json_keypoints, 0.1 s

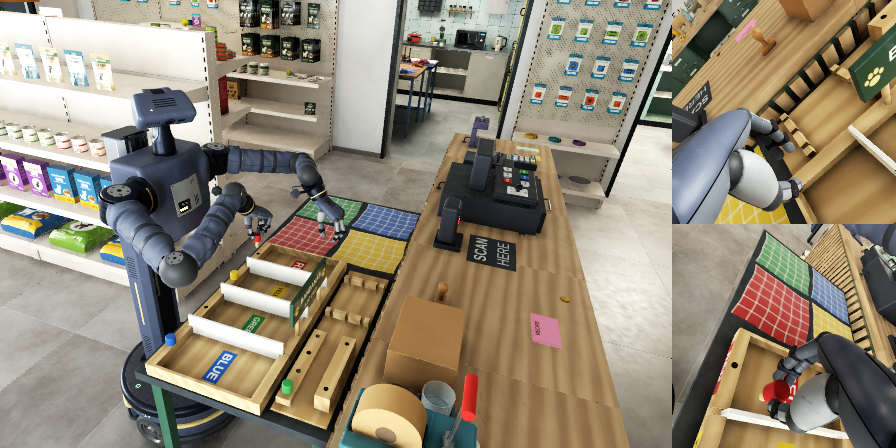R 348 62 166, 1 0 -100, 19 98 0, 19, tips 14 28 124, 23 62 125, 7 63 125, -10 43 56, -22 42 51. L 583 149 178, -1 0 -100, -99 12 1, 30, tips 15 -24 125, 24 -69 126, 6 -69 126, -10 -40 66, -21 -39 60. Base. Camera 1057 -1026 929, -31 82 -49, 92 39 5
{"right": {"points": [347.4, 61.9, 286.2, 344.5, 42.3, 166.2, 351.9, 80.9, 166.2], "thumb": [14.5, 28.1, 124.2], "index": [23.3, 61.9, 124.7], "middle": [6.6, 62.8, 125.1], "ring": [-10.3, 42.9, 55.6], "little": [-22.0, 41.5, 50.7]}, "left": {"points": [584.0, 148.6, 297.9, 558.7, 151.7, 178.0, 607.9, 145.7, 177.8], "thumb": [15.0, -24.5, 124.6], "index": [23.8, -68.9, 126.1], "middle": [6.3, -69.2, 125.7], "ring": [-9.7, -39.9, 65.7], "little": [-21.1, -39.5, 59.6]}, "base": [0.0, 0.0, 0.000]}

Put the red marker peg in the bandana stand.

{"right": {"points": [324.4, 97.1, 275.1, 324.1, 85.5, 155.0, 328.0, 109.3, 155.1], "thumb": [15.4, 39.3, 121.3], "index": [22.3, 56.5, 122.9], "middle": [6.4, 57.6, 123.0], "ring": [-10.7, 42.4, 56.1], "little": [-21.2, 40.7, 51.3]}, "left": {"points": [584.0, 148.6, 297.9, 558.8, 151.6, 178.0, 607.9, 145.6, 177.7], "thumb": [15.2, -24.9, 124.6], "index": [23.8, -68.4, 126.1], "middle": [6.3, -68.8, 125.7], "ring": [-9.7, -39.8, 65.6], "little": [-20.9, -39.5, 59.4]}, "base": [0.0, 0.0, 0.001]}
